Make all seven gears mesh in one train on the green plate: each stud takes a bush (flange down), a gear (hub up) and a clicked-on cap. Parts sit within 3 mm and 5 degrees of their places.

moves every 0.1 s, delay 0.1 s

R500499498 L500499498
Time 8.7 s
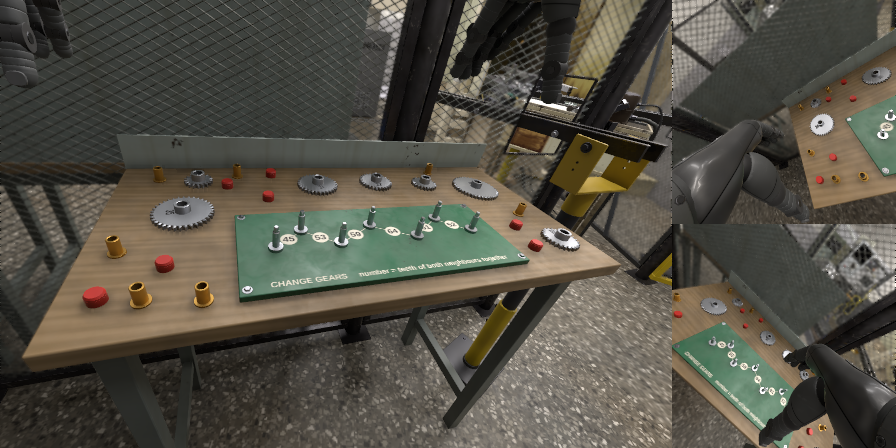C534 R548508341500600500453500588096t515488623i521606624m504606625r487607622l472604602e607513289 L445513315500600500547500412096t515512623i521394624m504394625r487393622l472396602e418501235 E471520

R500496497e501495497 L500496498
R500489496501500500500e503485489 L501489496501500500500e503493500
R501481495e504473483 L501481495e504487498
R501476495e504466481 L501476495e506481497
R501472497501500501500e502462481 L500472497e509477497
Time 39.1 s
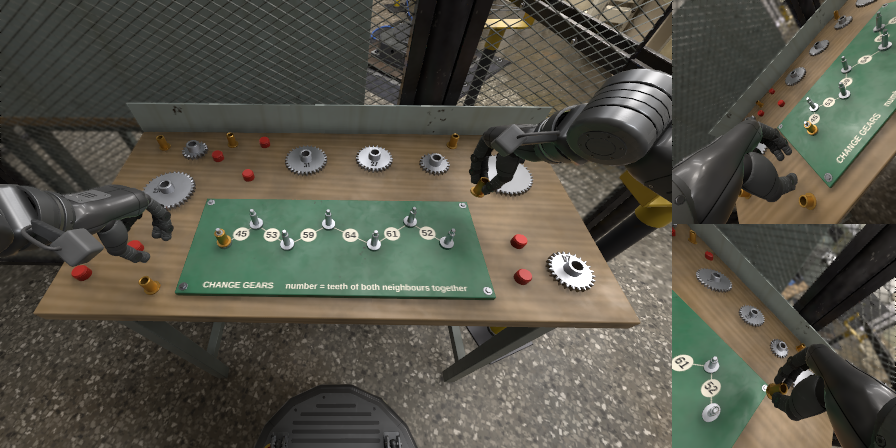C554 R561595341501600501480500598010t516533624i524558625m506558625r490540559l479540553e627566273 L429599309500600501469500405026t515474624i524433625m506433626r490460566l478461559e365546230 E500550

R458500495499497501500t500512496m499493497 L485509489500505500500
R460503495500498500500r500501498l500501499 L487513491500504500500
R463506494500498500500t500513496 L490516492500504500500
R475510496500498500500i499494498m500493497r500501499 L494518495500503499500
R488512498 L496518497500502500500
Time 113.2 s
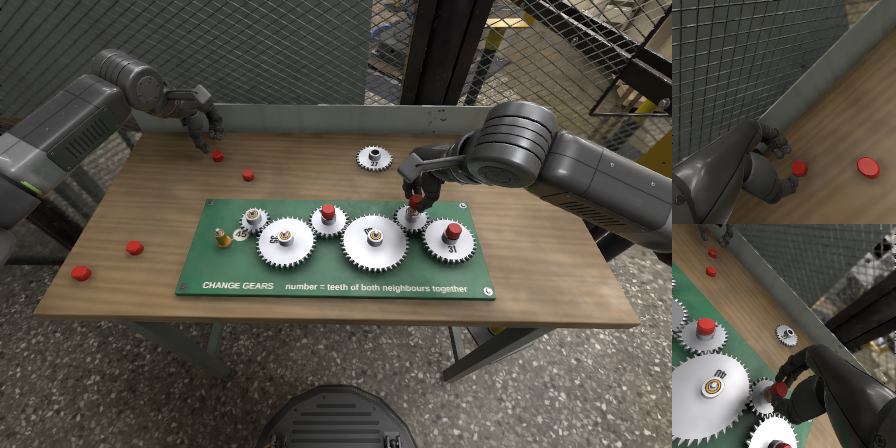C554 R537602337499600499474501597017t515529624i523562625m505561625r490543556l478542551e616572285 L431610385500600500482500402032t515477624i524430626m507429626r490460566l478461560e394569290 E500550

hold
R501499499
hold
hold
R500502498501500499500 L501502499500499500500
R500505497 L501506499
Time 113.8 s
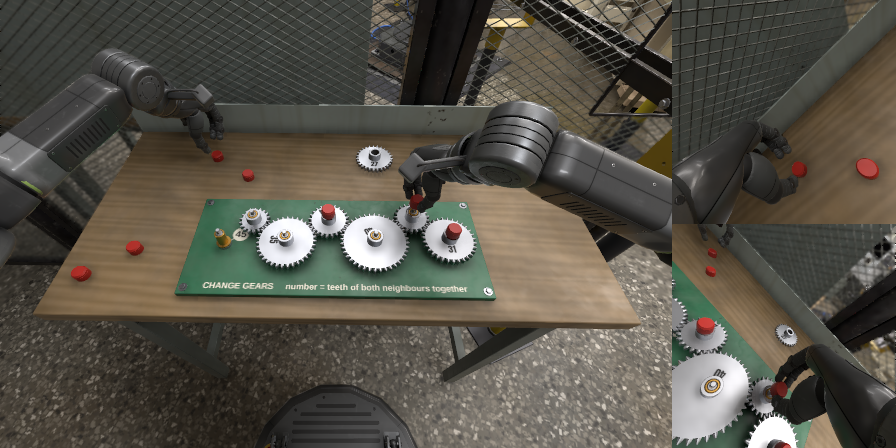C554 R538602337499600499474501597017t515529624i524561625m505561625r490543556l478542551e616572285 L432610385500600500482500402032t515477624i524430626m507429626r490460566l478461560e394569290 E500550

R500506497 L501510499
R500505499 L500512500500500500500
R500506499 L500513500
R500508499 L500512499t500498500i500504500m500504500
R501508499 L500509499t500495500i500506499m500506499
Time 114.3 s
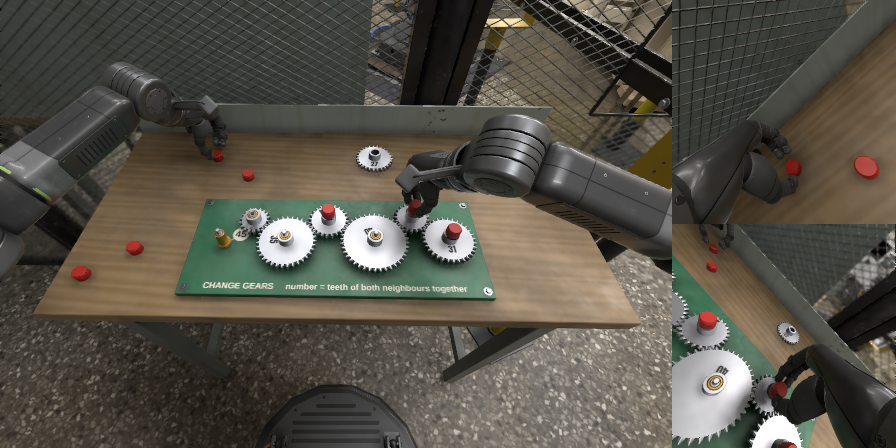C554 R538606337500600500474500597017t515529624i524561625m505561625r490543556l478542551e616574284 L432616385500600500483500401032t515477624i524430626m507430626r490460566l478461560e395572290 E500550

R501508499t500518494i499491497e502500498 L500505499i500506499
Rt501521493i499490497m500490495 Lt500496500i500506500m500506500
Rt501523492i498489496m500489495 Lt500496500
R501502499t502525491m500489495 Lt500496500i500504500m500505500
R501499499 Lt500496499i499502499m500502499
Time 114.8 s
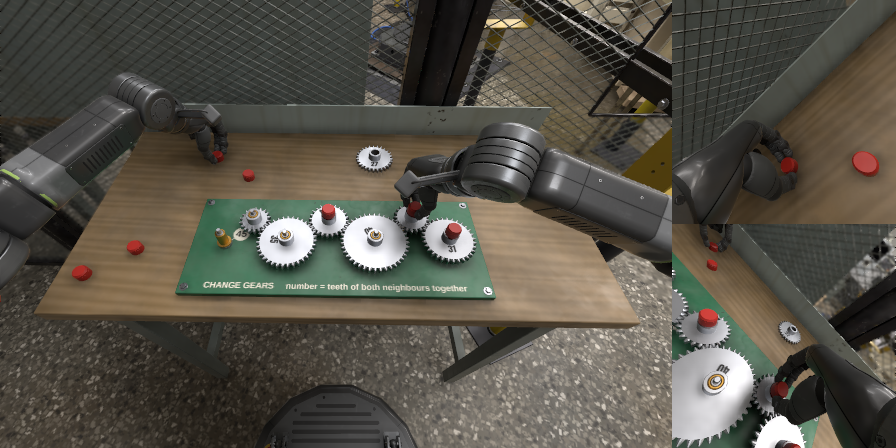C554 R538607338500600500474500597016t514529624i524560625m506560624r490543556l478542551e617574284 L432619386500600500483500401020t515472625i524437626m507437626r490460566l478461560e395573291 E500550

R501497499500500500500 L501500499t501486496i499506498m499506497r500500498l501500498
R501495499 Lt502477492i498509497m499510495r500500497
Rt501521493i498491497m500490496 Lt503475491i498511496m499511495l501500497
Rt502523492i498489496m500489495 Lt503475491i498512496m500512495r500500497l501500497
Rt502524492m500488495 Lr500500497
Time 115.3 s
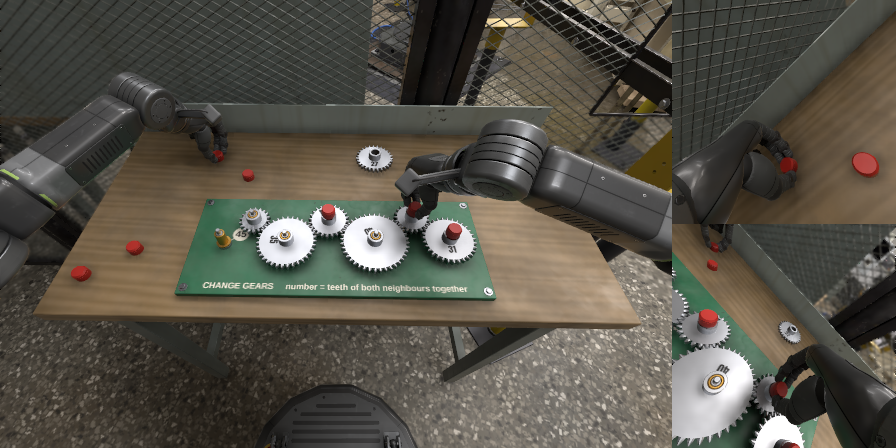C554 R538607337500600500474500597016t515529624i524561625m506561625r490543556l478542551e617573284 L432619385500600500483500401016t515470624i524438625m506438625r490460563l479461557e395573290 E500550

Lt502476492r500500497l500500498
Rt501519494i499491497m500491496 L500497499m499512495r500500497l500500498
R500498499t500506498i499497499m500497498 L500491499
Rt500499500i500501500m499500500 L501482498r500499497l500499498
R500497499t500499500i499502500m500501500 L503471496500501500500
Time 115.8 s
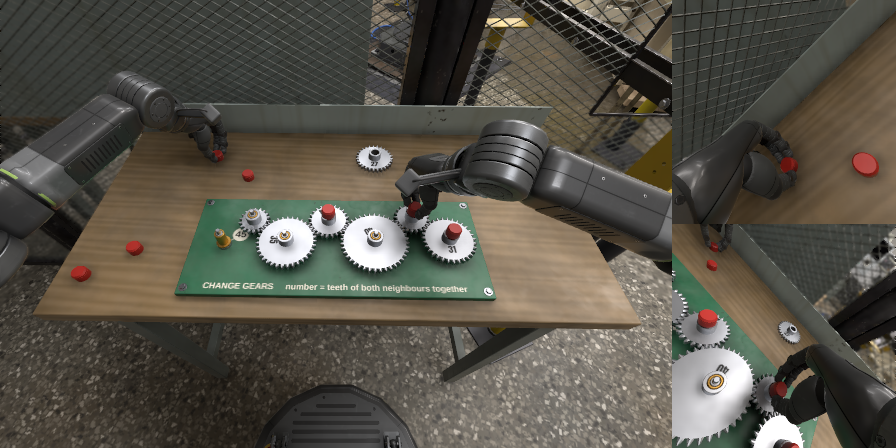C554 R538606337500600500474500597017t515529624i524561625m506561625r490543556l478542551e617573284 L432617385500600500483500401016t516470624i524438625m506438625r491460559l479461554e395573290 E500550

R500494499t500499500i500502500m500502500 L506463492
R500487500t500498500i500502500m500502500 L513462482500502500500r499499499l500499499
R499481503500499500500t500495500i500506500m500506500r500499501l500499501 L521466472500502500500e489487494
R496481515500498500500t500496500i500506500m500507500r500499502l500500503 L527477464500503500500
R492485527500497500500t500499500i500503500m500503500r500498506l500499504 L530487459500503500500t501476491r500499499l500499499
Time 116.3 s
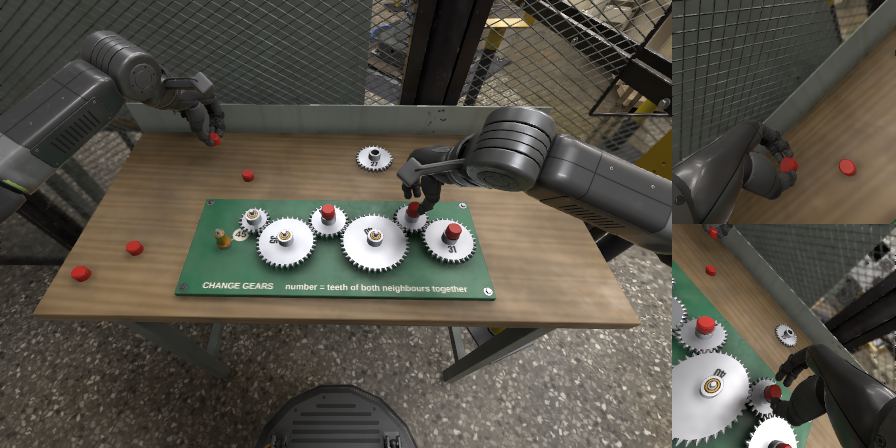C554 R537600339500600500473500596027t515524624i524567625m506566625r490543556l478542551e615571287 L439599376500600501480501402016t516469624i524438625m506438625r490459557l478459552e390566288 E500550

R490492534500496500500t500498500i500504500m500505500r500499504l501498506 L531495457499503500500
R489497536500496500500r500499507l501498503 L531499458499503500500
R489499537500496500500i500503500r500499505l501499502 L533500457499503500500
R490499536501496500500l500500502 L532499457499503500500
R490500536501496500500e480495516 L532499457499503500500e502500502
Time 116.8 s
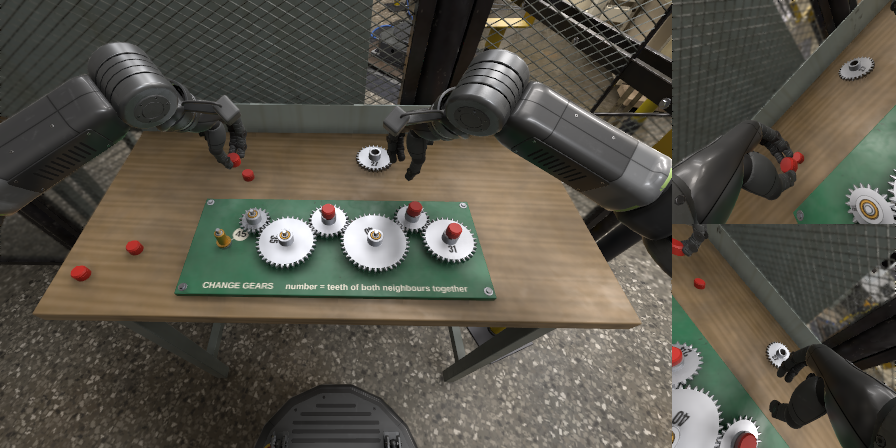C554 R532597356500600499467501594035t515522624i524572625m506572625r490541564l478540557e606570295 L454597356500600501475501403016t515469624i524439625m506438625r490458556l478458551e387567285 E500550

R490500536501496500500r500500501 L533500457500503500500
R490502536501497500500l501500501 L533499457500503500500
R490507535501497500500 L532500458499503500500
R491515532501496500500l501499501 L529502462499503500500
R493522527501496500500 L524506468
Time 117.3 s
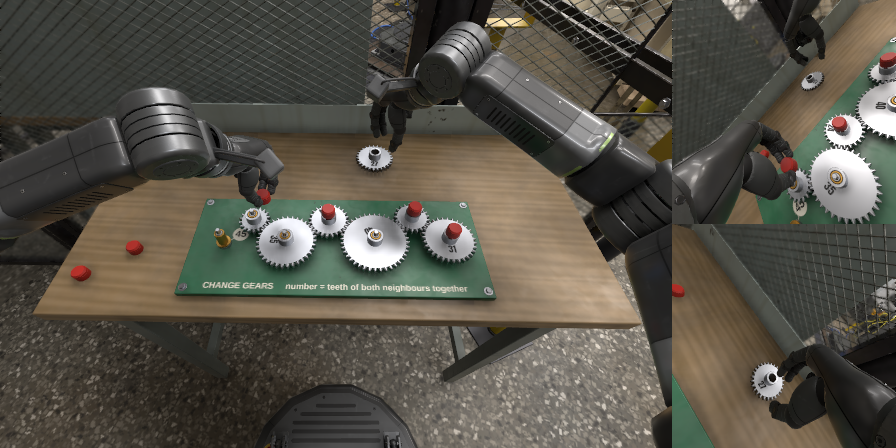C554 R526600378500600500460500592036t515522624i524572625m506572625r490540566l479540559e591569304 L473597331500600501470501405016t515469624i524439625m506438625r490458556l478458551e392569289 E500550

R496524516 L516510479500502500500
R498520506501499500500 L508512489
R499512501 L503508495
hold
hold
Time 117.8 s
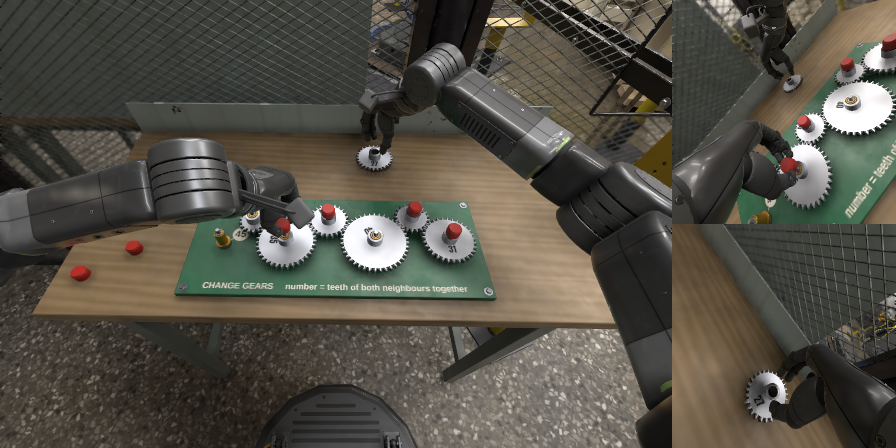C554 R524609384500600500457500590036t515522624i524572625m506572625r490540566l479539560e587572305 L479602323500600501468501405016t515469624i524439625m506438625r490458556l478458551e395572290 E500550

R501499499
R501500499
R500503499 L500501500499500501500
R500508499 L500503499
R500511499 L500505499500500501500
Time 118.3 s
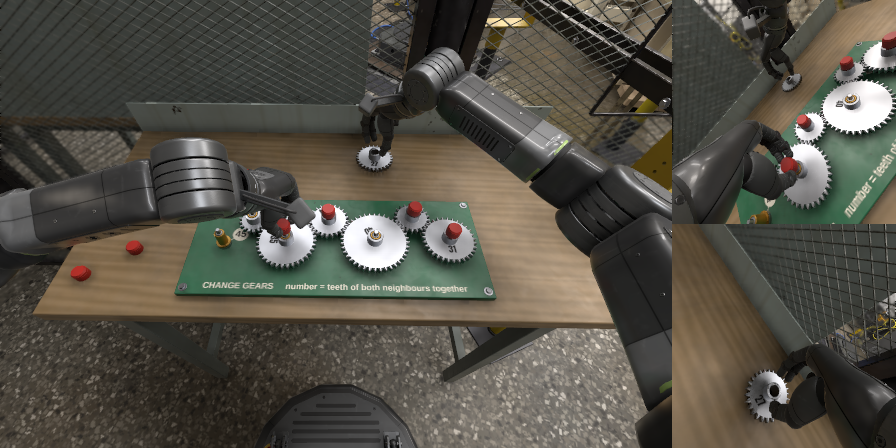C554 R524611384500600500457500590036t515522624i524572625m506572625r490540566l479539560e587572305 L479603324499600500467499405016t515469624i524439625m506438625r490458556l478458551e395573290 E500550

R500511499t500503500i500497500m500497500 L500506499
R500509499t500505500i500495500m500495500 L501507499
R500506499t500505500i500495500 L500507499
R500503499t500504500i500495500m500495500 L500507499
Rt500504500i500495500m500495500 L500507499
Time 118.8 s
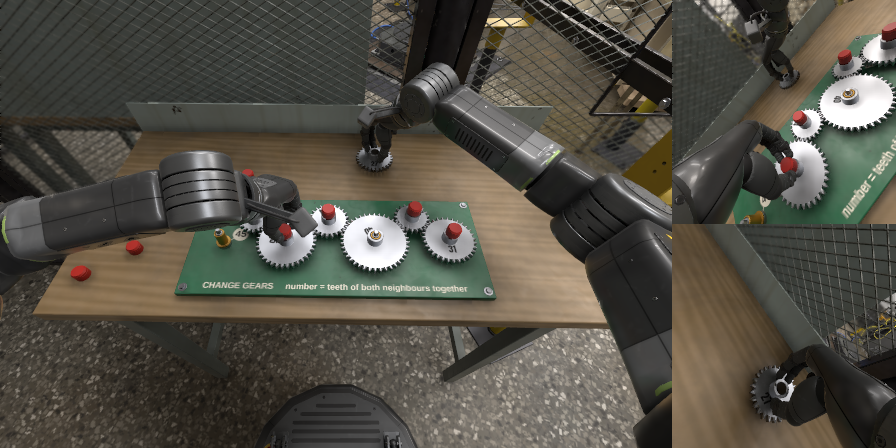C554 R524616384500600500457500590025t515526624i524567625m506567625r490540566l479539560e587575304 L479606324498600500467500405016t515470624i524439625m506438625r490458556l478458551e395575290 E500550

Rt500504500i500495500m500495500 L500507499
Rt500503499i499497499m500498499
Rt501513496i499493497m500495497r500500498l500501498 L500502499
Rt502522492i498489496m500491495r500500497l501500497 L500498499e499496501
Rt503525491i498488496m500489495 L500497499
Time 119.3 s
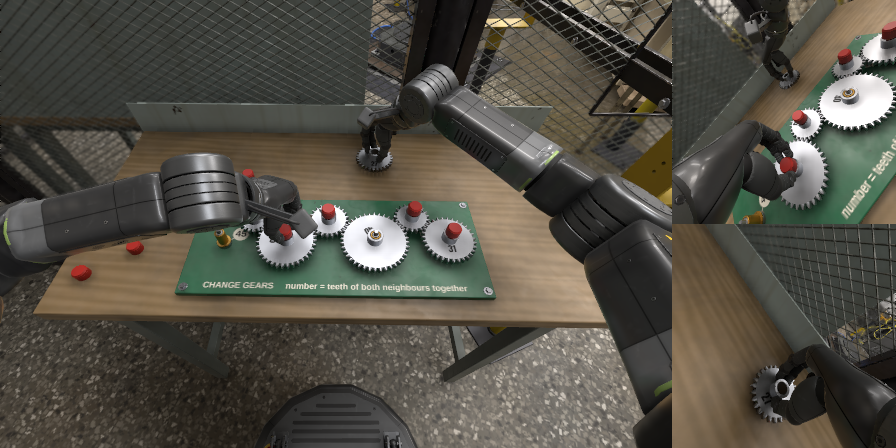C554 R524617385500600500457500590021t515528624i524564625m506564624r490540565l479539558e586575304 L479606324498600500467499405016t515470624i524439625m506438625r490458556l478458551e395574290 E500550

Rr500500497l501500497 L500496499
Rr500500497 L500496499
Rl500500498
Rt502520493i499489497m499491497r500500497l500500498
Rt502516495i499491498m499493498l500500498
Rr500501497l500501498
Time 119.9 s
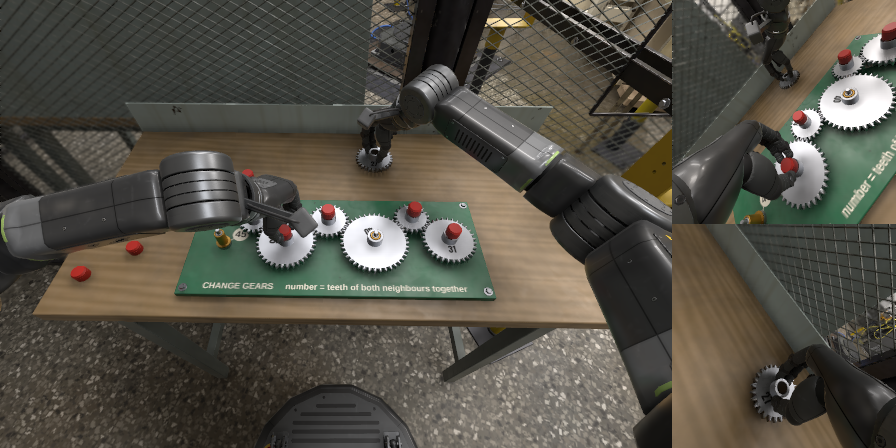C554 R524617384500600500457500590020t515529624i524564625m506564624r490540560l479539554e587575304 L479606323498600500467499405016t515470624i524439625m506438625r490458556l478458551e395574290 E500550

Rl500501498
R500498499m500494498r500501498
hold
Rr500501499l500501499
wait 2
Rt501518494i498490496m500493497r500501499 L500498499t501488496i499506498m500506497
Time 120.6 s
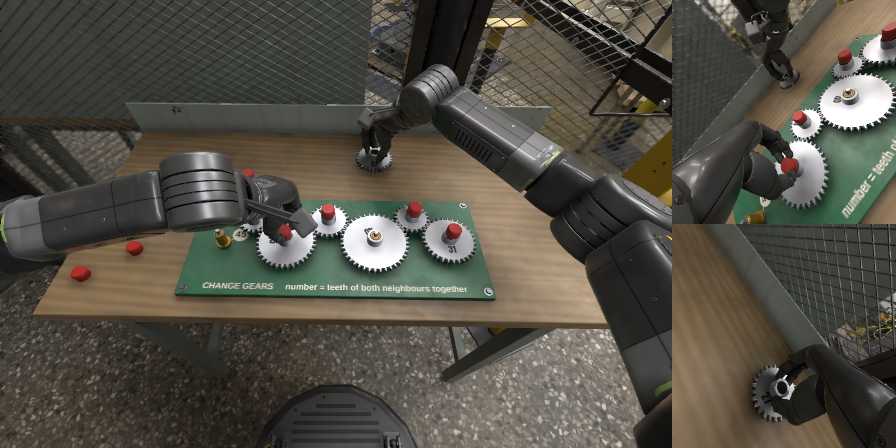C554 R524617384500600500457500590020t515529624i524565625m506564625r490541557l478541551e587575304 L479606323498600500467499405016t515470624i524439625m506438625r490458556l478458551e395574290 E500550

R499496499t501519494 Lt499500500i500501500m500501500
R499490499i498489497r499501499 L500497499t500501500i500499500m500499500
R499481498t502520494m500492497r499501499 L500494499t500501500i500498500m500498500
R497469496t503523492i498487496m500490496 L499487498t500501500i500498500m500498500
R492460492500499500500t503525491i498485495m500489495e500481506 L494481497500499500500t500502500i500497500m500497500
R482460484500497500500t504526490m500488495e498481506 L478482495500496500500t500505500i500493500m500494500r500500503l501502502
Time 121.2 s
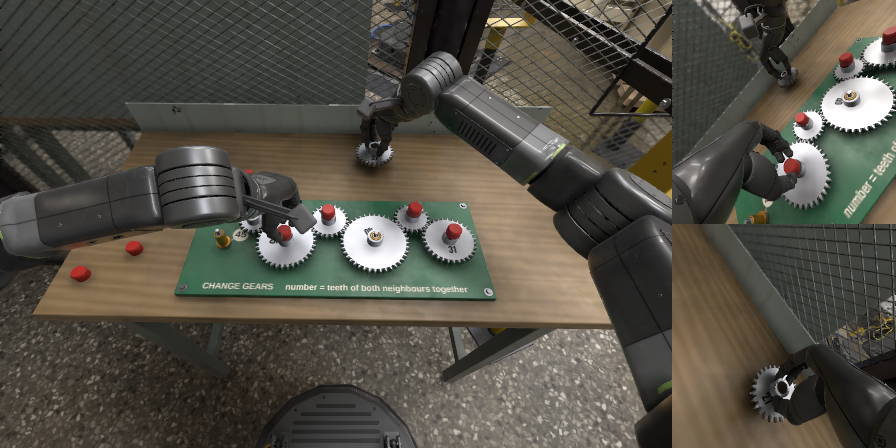C554 R522608383500600500457500590020t514530624i524565625m506564625r490543556l478541551e587570305 L479602323498600500468499405021t515472624i524436625m506436625r490458556l478458551e394571290 E500550

R471464476500497500500i497485495e493486506 L461485493500493500500m500494500r500501504l501502503
R461476469500497500500e488493506 L451492492500492500500i499496500r500503505l500502506
R457486465500497500500e486497506 L447497491500493500500t500501500r500501506l500501505
R457494464500496500500e483501505 L446499490500493500500
R458497465500496500500e480502505 L448499491500492500500r500499503
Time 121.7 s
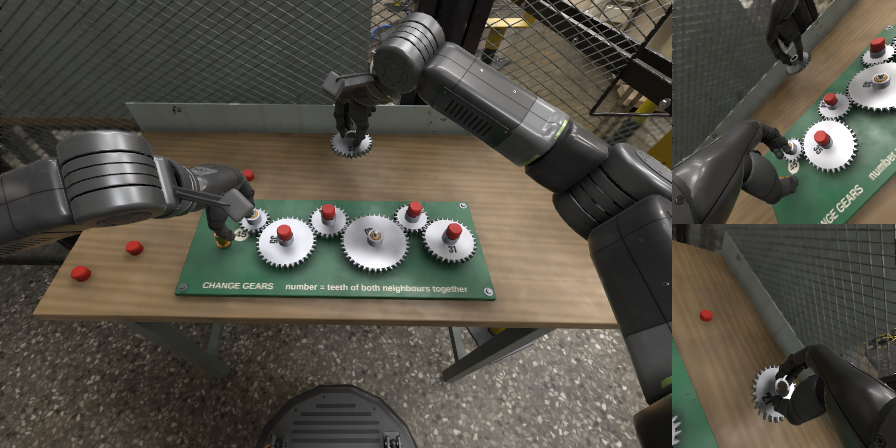C554 R507595370500600500452500588019t514530624i524565625m506564625r490543556l478541551e583567308 L459597320499600500478500402032t515477624i524430625m506430625r490460562l478461557e379566275 E500550

R458498464500497500500e477502506 L449499491500492500500r500500502l501500502
R458499464499497500500e475502506 L449499491500493500500
R458498465499496500500e472500505 L448498491500493500500
R457497464500496500500e469500504 L447499491500492500500r500500501
R457497464500497501500e467500504 L448499491500492500500
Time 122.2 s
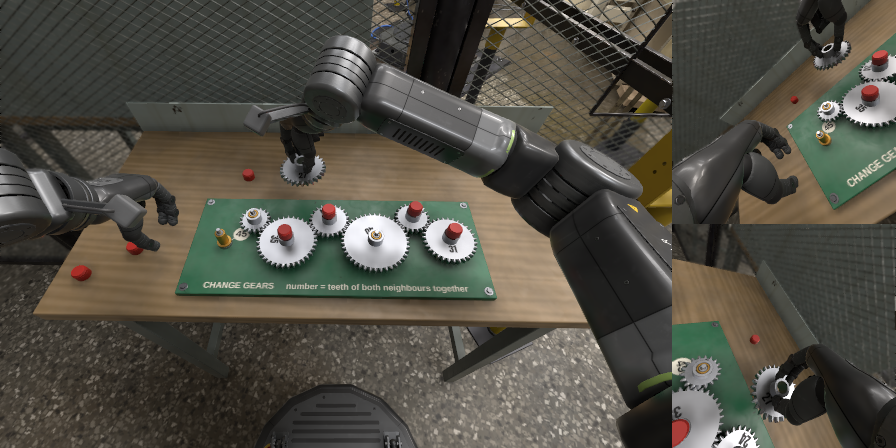C554 R481595350500600500446500584019t515530624i524565625m506564625r490543556l478541551e567568311 L427598315499600500494500400032t515477624i524430625m506429625r490460566l479461559e365550236 E500550

R458499464500497501500e465500503 L449499491500492500500
R459498465500497500500e463499501 L449500492500492500500
R459497465500496500500e464489501 L450503492500493500500
R463500468500496500500e469481501 L454514492500493500500
R470504474500497500500e476478501 L462523493500493500500
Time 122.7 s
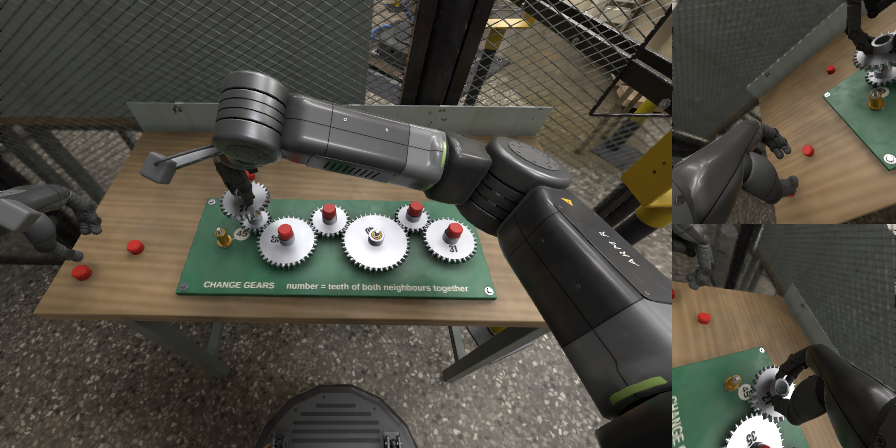C554 R458595331500600500440500580019t515530624i524565625m506564625r490543556l478541551e549564312 L399599311500600500508500400032t515477624i524430625m506429625r490460566l479461560e368538215 E500550

R482509484500498501500e486482501 L477524496500495500500
R493511493e494488501 L491520498500497500500
R500506498e498494500 L500511500
Re499497500
R501498500 L501499499
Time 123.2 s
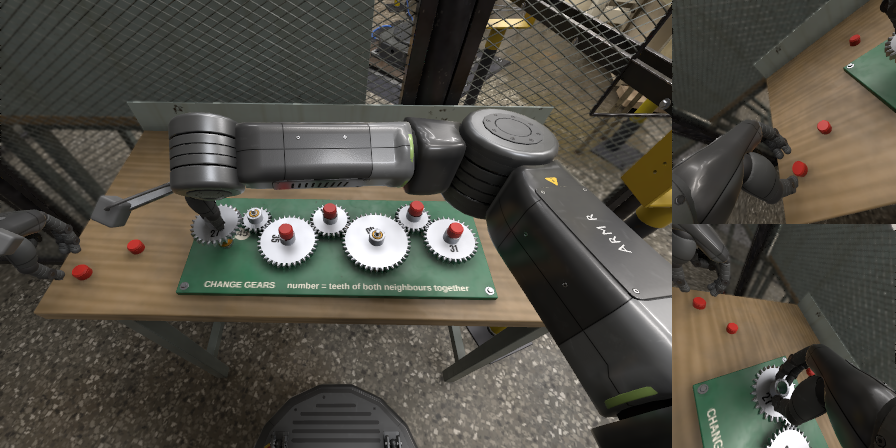C554 R451600324500600500438500579019t515530624i524565625m506564625r490543556l478541551e546558312 L390610310500600500515500401032t515477624i524430625m506429625r490460566l479461560e368538215 E500550

hold
hold
hold
hold
R502498500
hold
